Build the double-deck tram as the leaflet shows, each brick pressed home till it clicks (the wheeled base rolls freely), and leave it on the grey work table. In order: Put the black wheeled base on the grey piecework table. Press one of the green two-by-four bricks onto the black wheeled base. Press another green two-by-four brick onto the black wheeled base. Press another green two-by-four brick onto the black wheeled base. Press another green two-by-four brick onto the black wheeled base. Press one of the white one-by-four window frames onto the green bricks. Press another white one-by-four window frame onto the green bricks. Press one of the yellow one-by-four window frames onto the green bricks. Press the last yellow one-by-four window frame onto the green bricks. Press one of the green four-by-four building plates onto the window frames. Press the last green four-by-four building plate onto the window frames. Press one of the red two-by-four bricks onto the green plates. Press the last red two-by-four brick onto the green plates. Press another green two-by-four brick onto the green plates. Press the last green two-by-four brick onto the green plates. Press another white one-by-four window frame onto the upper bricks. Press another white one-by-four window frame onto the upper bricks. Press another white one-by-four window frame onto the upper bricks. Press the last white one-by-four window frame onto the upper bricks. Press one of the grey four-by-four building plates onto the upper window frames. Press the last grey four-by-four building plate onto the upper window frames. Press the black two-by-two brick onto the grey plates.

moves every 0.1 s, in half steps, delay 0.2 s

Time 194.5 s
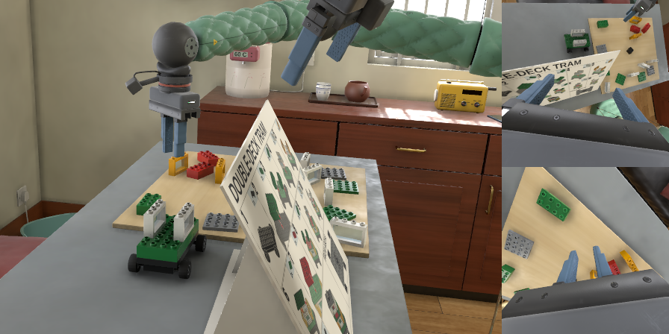C518 R466591542499600500429500570029e549523636 L522530438468587538554484583110e642528358

R497514624501456498500e525522567
R497522601500470500500e516524547
R499528567500486500500
R502524533500494500500
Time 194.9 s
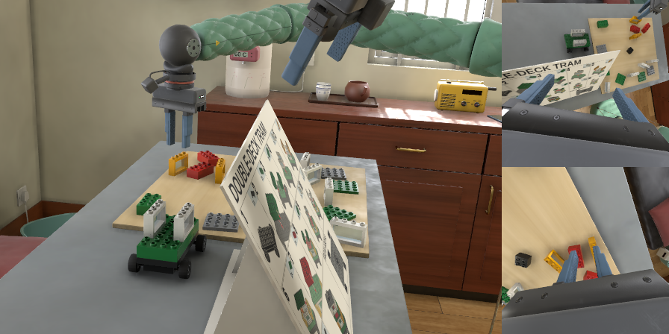C518 R465594569500600500410500543029e555525656 L522530438468587538554484583110e642528358

R503516513
R502506501
hold
hold
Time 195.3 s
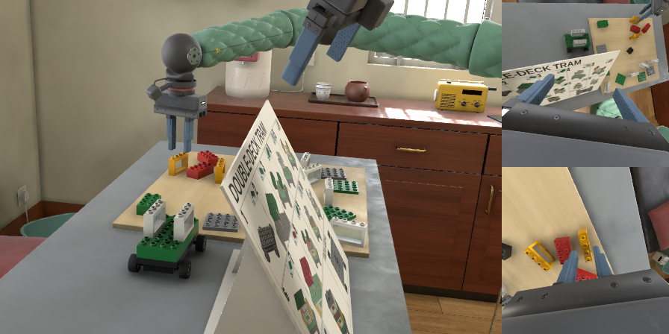C518 R465599575500600500408500539029e558527662 L522530438468587538554484583110e642528358

hold
R500510503500502500500
R497524503500504500500
R499530502
R502524501
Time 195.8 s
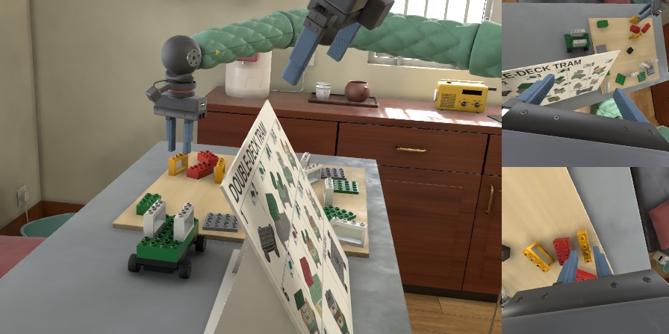C518 R465601575500600500408500540029e558528662 L522530438468587538554484583110e642528358

R503518503
R503514503
R502506501
hold
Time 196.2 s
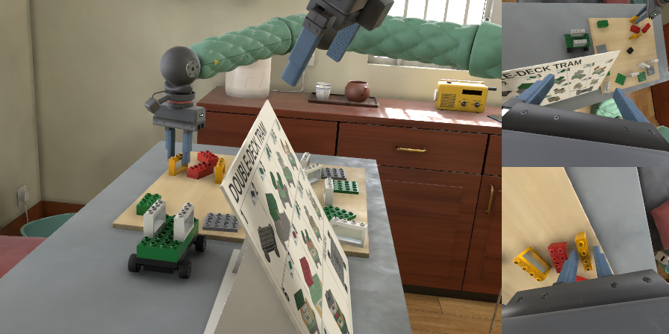C518 R465606575500600500409500541029e557530661 L522530438468587538554484583110e642528358

hold
R502498504500500500471
hold
hold
R502498501
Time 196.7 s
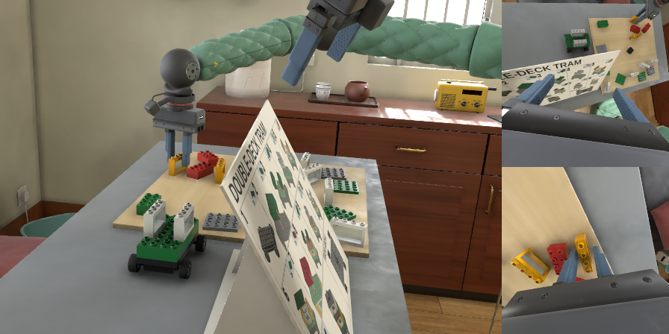C518 R465607575500600500409500540029e557531661 L522530438468587538554484583110e642528358

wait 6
R502498501
hold
hold
R502484501
R501468498
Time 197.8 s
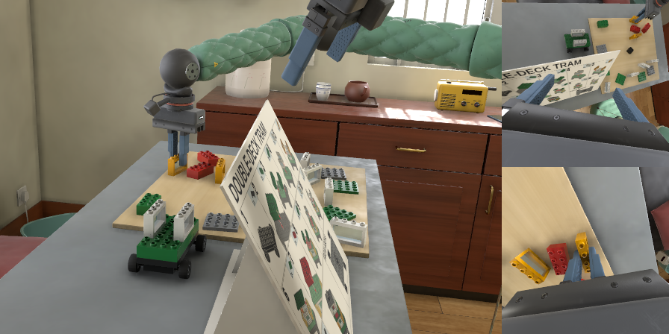C518 R465607575500600500409500541015e557531661 L522530438468587538554484583110e642528358

R503446487500504500500
R504434470500508500500
R508430447500516500500e481474451
R508434427500524500500e475476436
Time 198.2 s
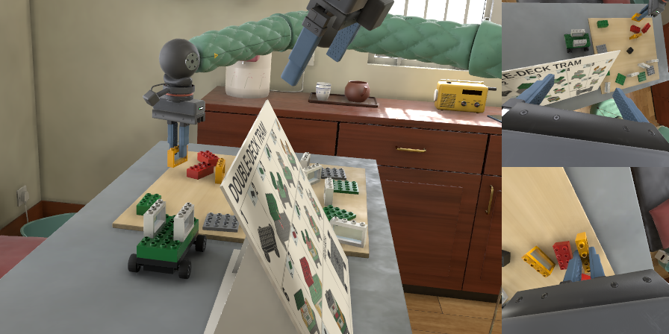C518 R465600573500600500409500542015e557529660 L522530438468587538554484583110e642528358

R509446404500532500500e471482419
R508456390500536500500e466488402
R508470383500540500500e467490392
R510478374499542502500e469492387
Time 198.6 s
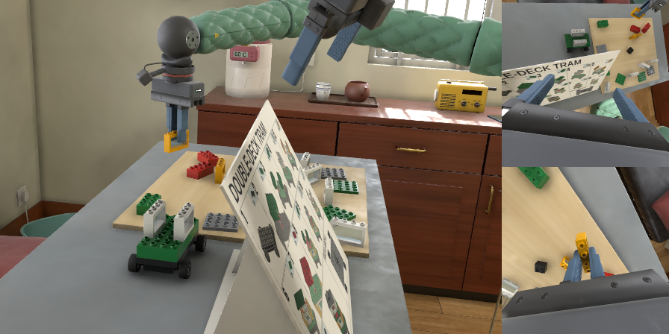C518 R466588556500600500419500558015e553522651 L522530438468587538554484583110e642528358

R513484374499542502500
R512482375499542502500
R512482375500542500500
R512484375500542500500
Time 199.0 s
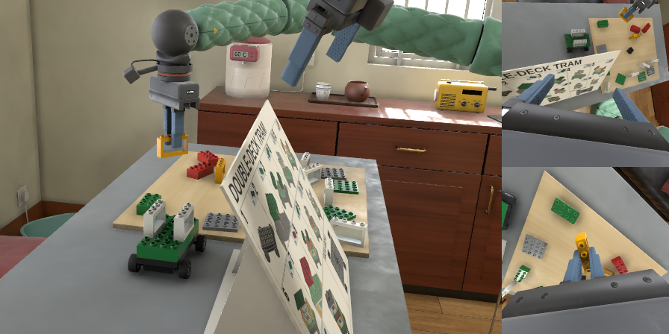C518 R467584529500600500440500580015e548519631 L522530438468587538554484583110e642528358

R511484377499542502500
R510484374499542502500
R512482372499542502500
R513484374500542500500
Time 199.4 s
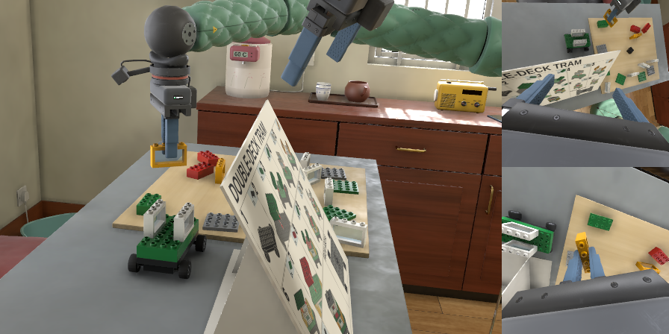C518 R468581503500600500467500594015e545518608 L522530438468587538554484583110e642528358

R512484375499542502500
R512488375499542502500
R510500390499534502500
R511516405500526500500
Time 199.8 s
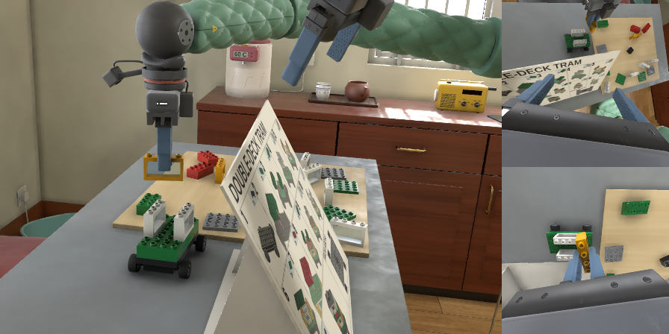C518 R470578475500600500497500600015e546518582 L522530438468587538554484583110e642528358

R507534428500518500500
R508546449500512503500
R505548475499508502500
R505544488
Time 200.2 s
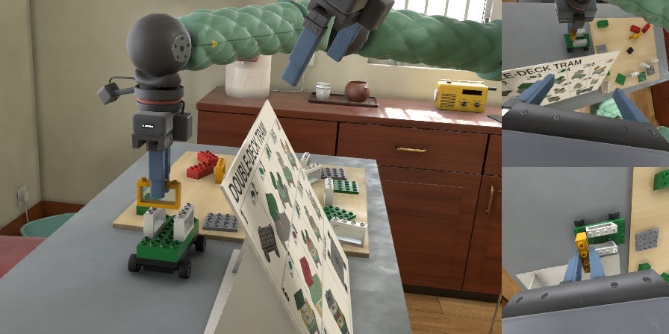C518 R471583456501600500515500599015e551522558 L522530438468587538554484583110e641528358

R501530498
R504524501
R505512504
hold
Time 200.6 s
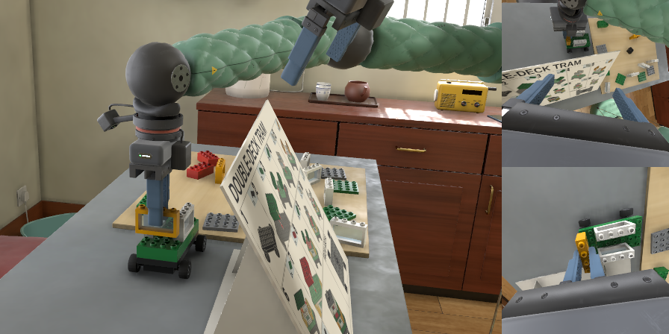C518 R471592453500600500517500598015e552528552 L522530438468587538554484583110e641528358

hold
hold
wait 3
R505504504
R505510504
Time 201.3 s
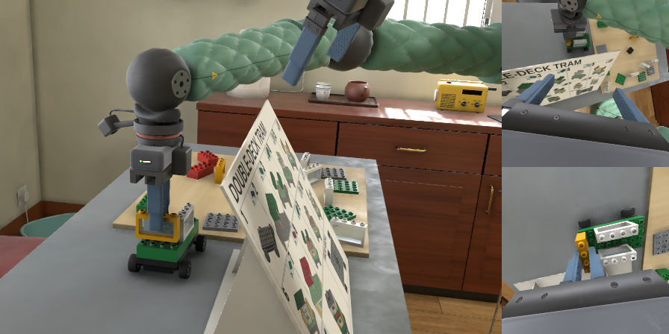C518 R471593453500600500517500598015e552529553 L522530438468587538554484583110e641528358

R505510504
R503504503
R503502503
R503502505
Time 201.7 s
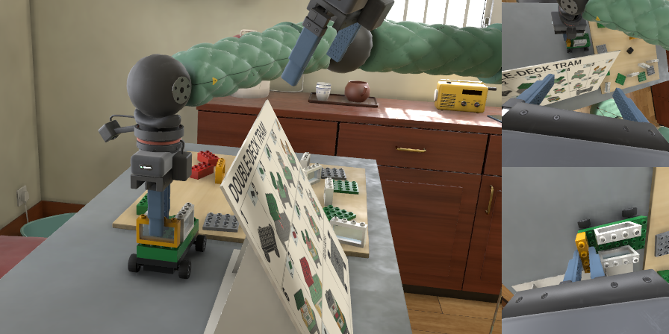C518 R471596453500600500517500598015e552530553 L522530438468587538554484583110e641528358

R503510505
R503518505
R503518503
R503512503
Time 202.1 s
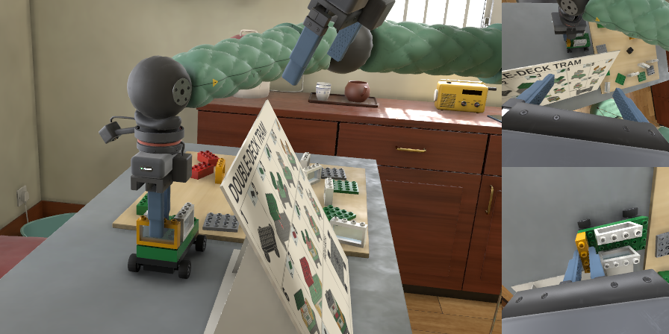C518 R471596453500600500517500598015e552530553 L522530438468587538554484583110e641528358

R503504503
R505498504
hold
R503496505
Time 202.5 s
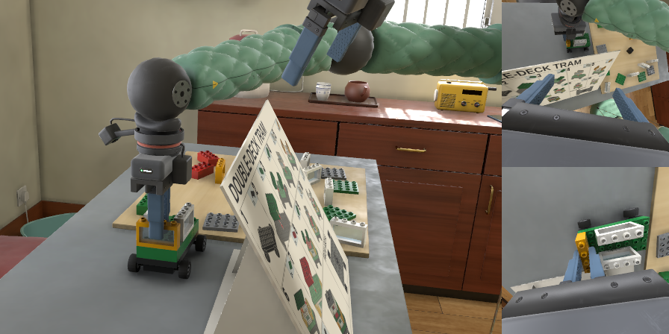C518 R471597453500600500517500598015e552531552 L522530438468587538554484583110e641528358

hold
hold
hold
R505496504502500501511
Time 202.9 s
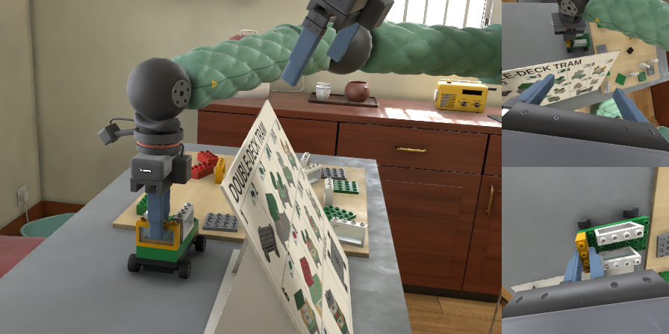C518 R471597453500600500517500598015e552531553 L522530438468587538554484583110e641528358

hold
R503496503500500500500
hold
hold
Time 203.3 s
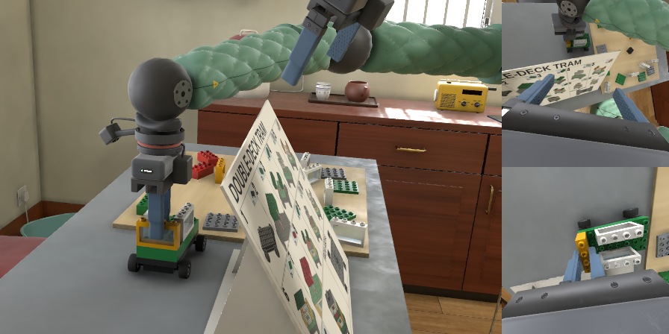C518 R471597453500600500517500598025e552530553 L522530438468587538554484583110e641528358

R503498505
hold
hold
hold
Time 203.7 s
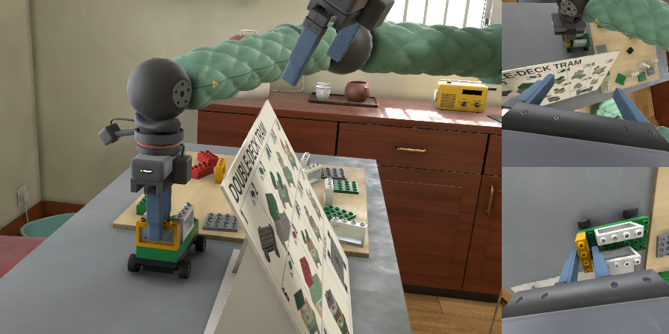C518 R471597453500600500517500598026e552531553 L522530438468587538554484583110e641528358

R503472503500500500504
R503448505
R505436519499498502500
R510444542500494500500e495478519
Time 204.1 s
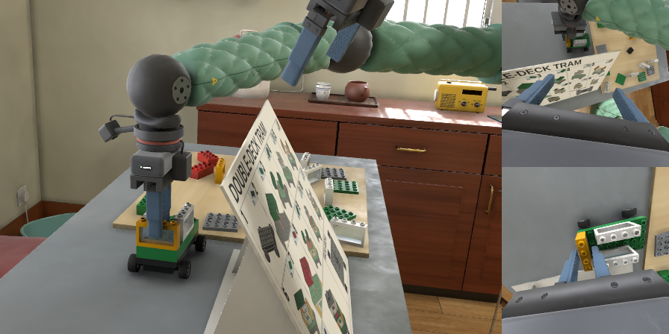C518 R471594453500600500517500598029e552530553 L522530438468587538554484583110e641528358

R513464578500478500500e479476566
R515484608500460500500e472488604
R517502625500448500500e472504622
R520506627498442499500e478506622
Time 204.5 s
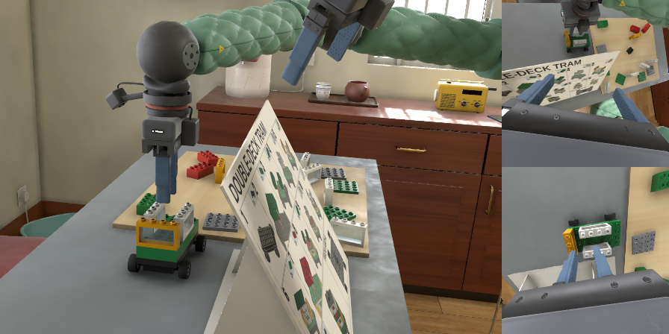C518 R473585464499600500507500600030e549521565 L522530438468587538554484583110e641527358

R521510626500442497500e486510615
R521510626501440498500
R519512625500440500500
R520510627500440500500
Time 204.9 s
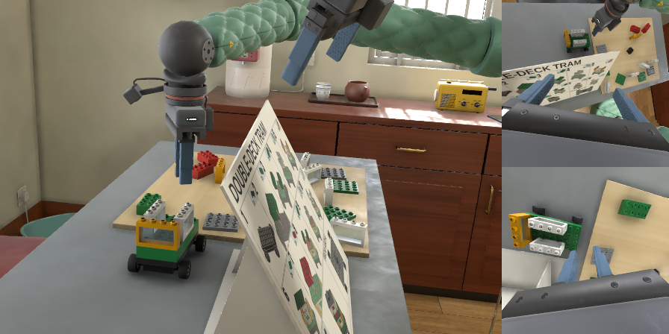C518 R477586490500600500467500594030e544518595 L522530438468587538554484583110e642528358

R520512630501440498500
R520510630501440498500
R518510626501440498500
R519510625500440500500
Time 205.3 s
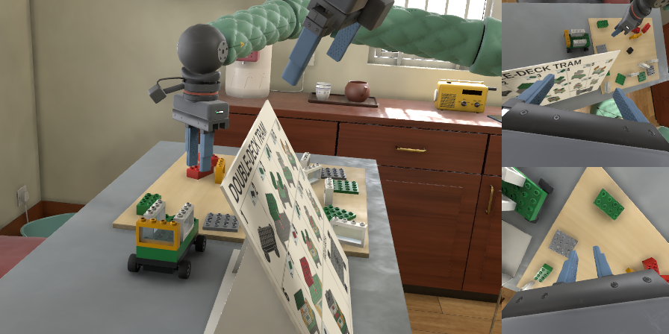C518 R481589516499600500430499571030e546519622 L522530438468587538554484583110e642528358

R521512626500440500500e527514597
R521510626501442498500
R519510625501444498500
R517516618500452497500
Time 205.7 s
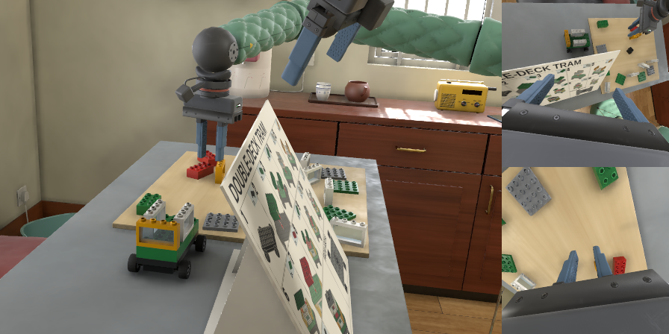C518 R486592542499600500406499535030e552521647 L522530438468587538554484583110e642528358

R514524597500468500500
R510528563500486500500
R507522526
R502514510
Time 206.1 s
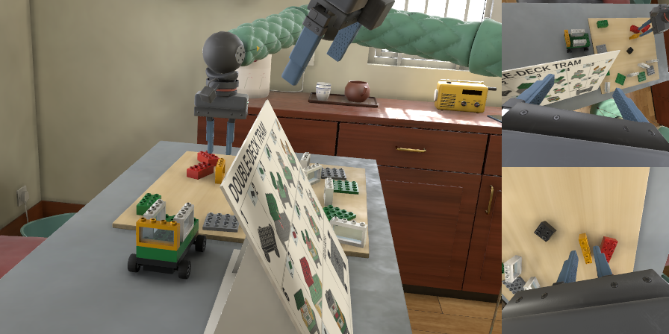C518 R489596563499600500400499507030e561525666 L522530438468587538554484583110e642528358

hold
R502498501
hold
hold
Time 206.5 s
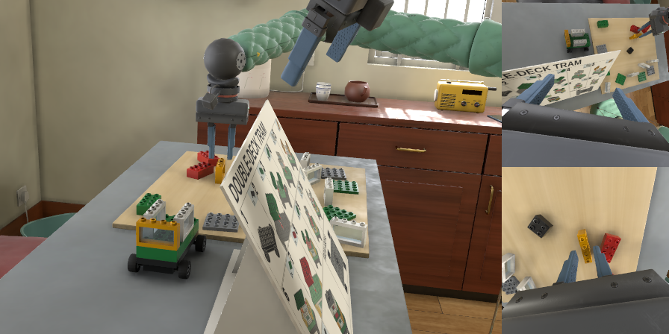C518 R489599565500600500400500506030e562527669 L522530438468587538554484583110e642528358

R502512504
R502524504
R502530504
R500524503e490512484
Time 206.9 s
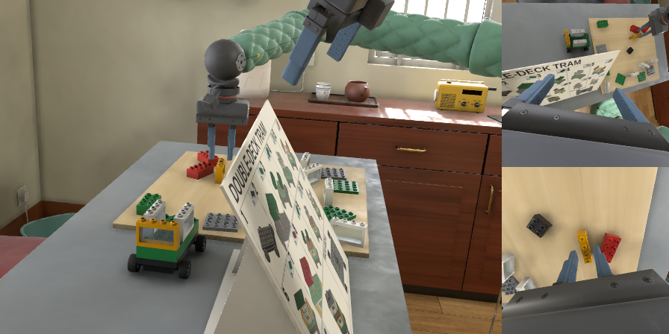C518 R489601566500600500400500506030e562527669 L522530438468587538554484583110e642528358

R502520501
R503512503
R503506503
hold
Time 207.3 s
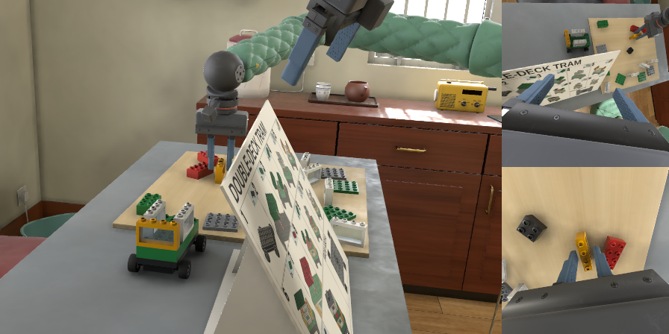C518 R489606566500600500400500506030e561529668 L522530438468587538554484583110e642528358

hold
R502496501500500500471
R502498501
hold
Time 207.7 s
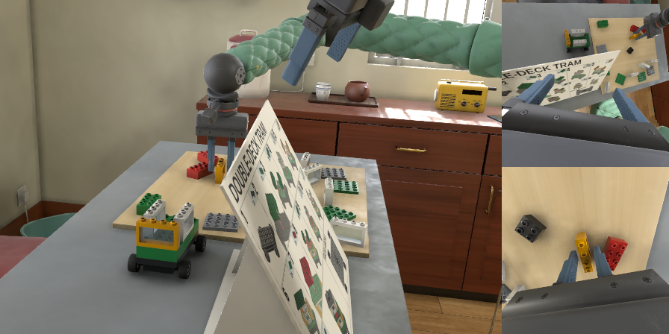C518 R489607566500600500400500506030e561529669 L522530438468587538554484583110e642528358

hold
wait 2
R502484501
R501466498
R499446486500492500500
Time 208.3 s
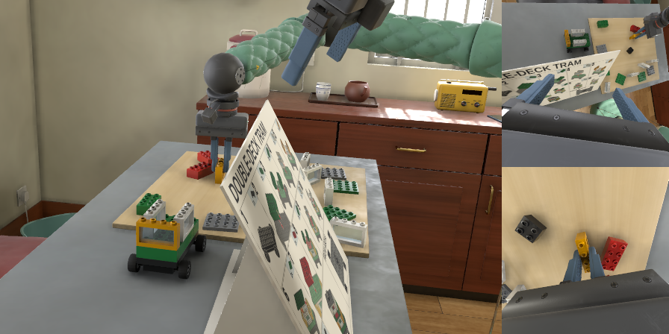C518 R489607566500600500400500506015e561529668 L522530438468587538554484583110e642528358

R499438470500482500500
R495438449500472500500
R492444431500464500500
R490456411500454500500e460488410
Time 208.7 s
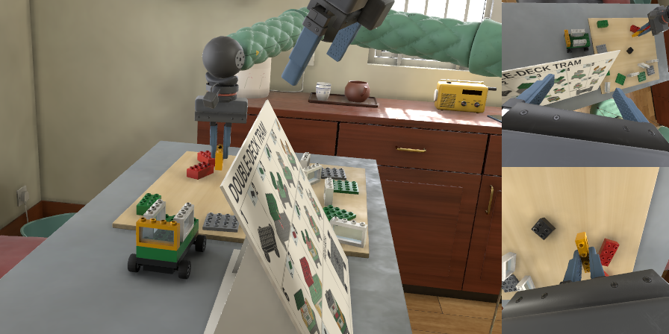C518 R489596561500600500400500498015e560526666 L522530438468587538554484583110e642528358

R487468399500444500500e459492399
R487482393499440502500e458502390
R486492388499438502500
R486496388499440502500
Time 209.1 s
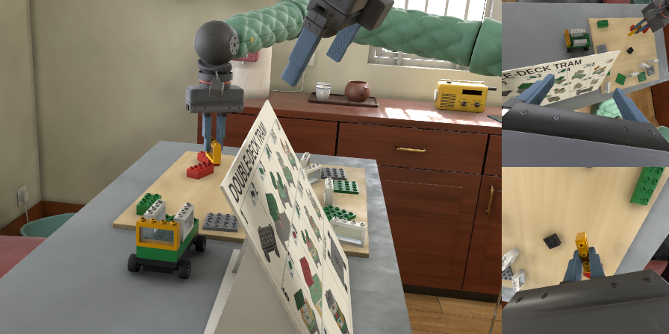C518 R486589542500600500407500464015e554522652 L522530438468587538554484583110e642528358

R486496385500438500500
R485496386500440500500
R486498388499440502500
R487498386499440502500
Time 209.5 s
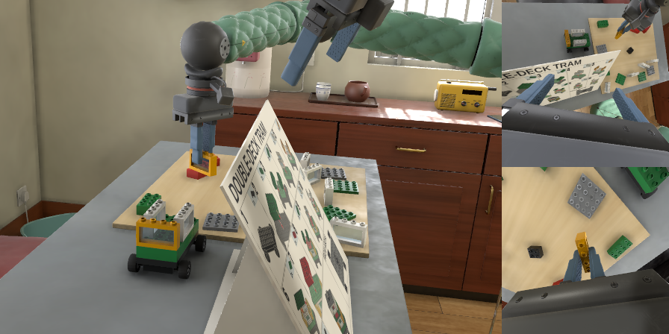C518 R482588518501600500432501427015e547523630 L522530438468587538554484583110e642528358

R486500390499444502500
R486502400499454502500
R489508419499466502500
R493512440499476502500e504516410
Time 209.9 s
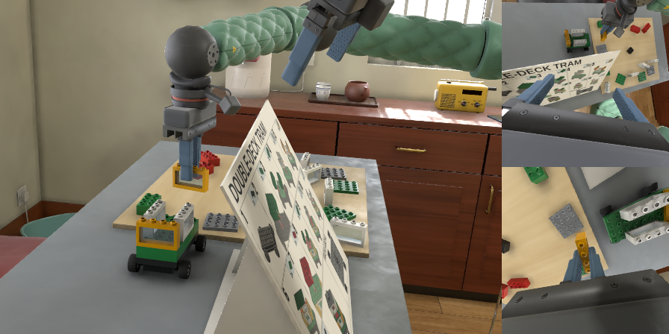C518 R478589494501600500467500406015e544526606 L522530438468587538554484583110e642528358

R497514456499484502500e504516426
R498510477499492502500e502522447
R499510492
R500506500
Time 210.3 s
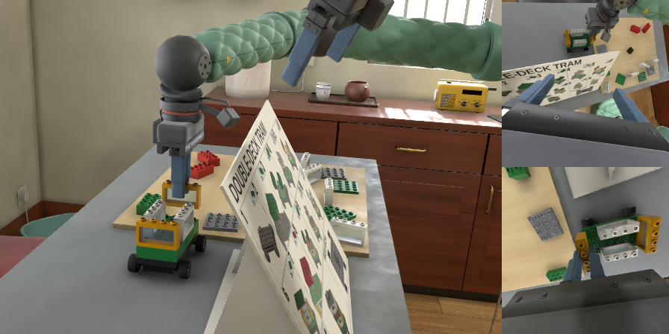C518 R476592482500600500482500402015e544527591 L522530438468587538554484583110e642528358

hold
R503496503
hold
hold
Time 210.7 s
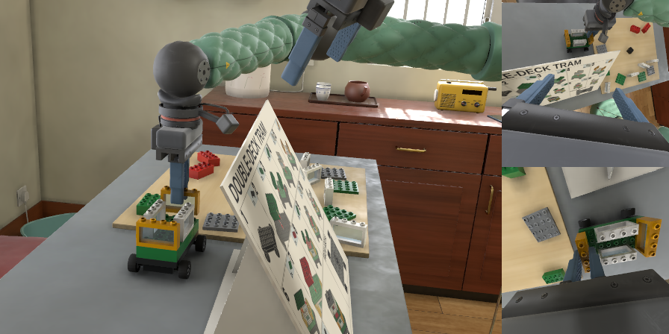C518 R476593481500600500483500401015e544529589 L522530438468587538554484583110e642528358

hold
hold
R502496504
hold
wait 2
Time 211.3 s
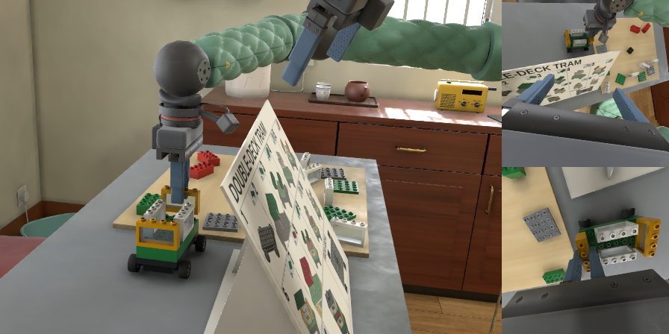C518 R476593481500600500483500402015e544529589 L522530438468587538554484583110e642528358

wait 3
R500504503
R499510502500502500500
R499510502
R502504501
R503502503
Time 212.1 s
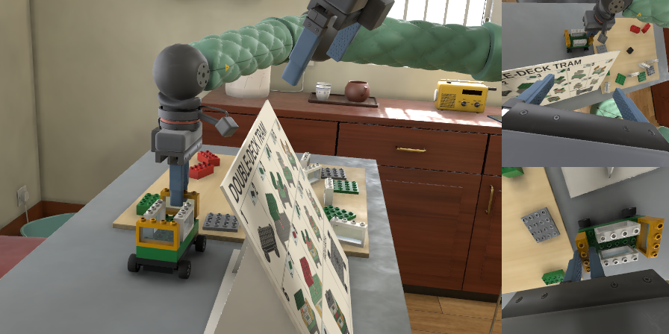C518 R475595481500600500482500402015e544529589 L522530438468587538554484583110e642528358

R503504503
R500510503
R500516503
R502516504
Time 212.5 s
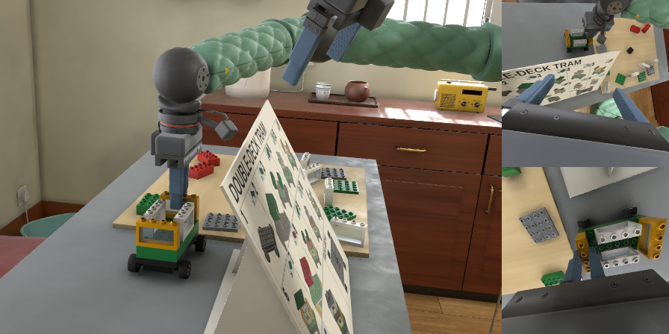C518 R475596481500600500482500402015e544530589 L522530438468587538554484583110e642528358

hold
R500504503
R500498503
R500496503
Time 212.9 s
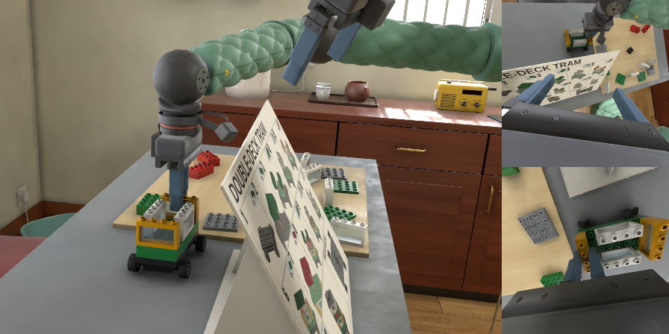C518 R475597481500600499482499402015e544531589 L522530438468587538554484583110e642528358

R502496504
hold
hold
hold
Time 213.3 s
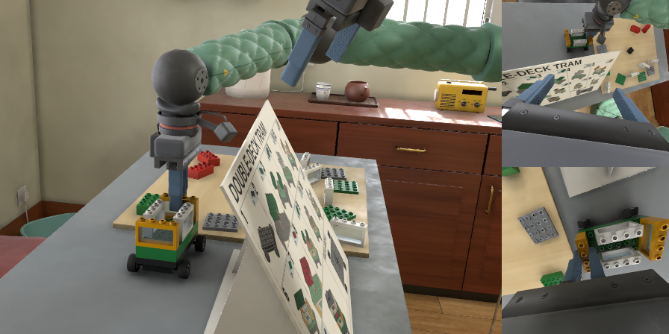C518 R475597481500600500482500402015e544531589 L522530438468587538554484583110e642528358

R502496501500500500511
hold
hold
hold
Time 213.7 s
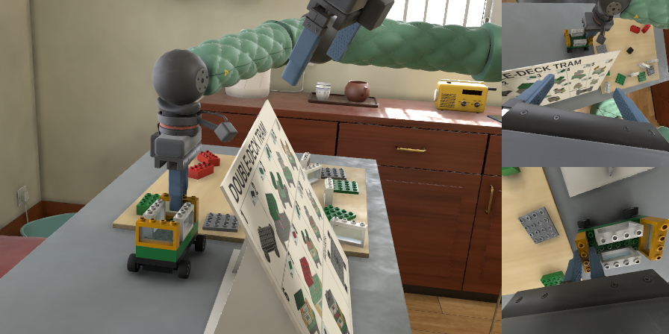C518 R475597481500600500482500402024e544531589 L522530438468587538554484583110e642528358

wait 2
R503472503
R503446505500500500540
R510434519500502500540
R520444542500504500540
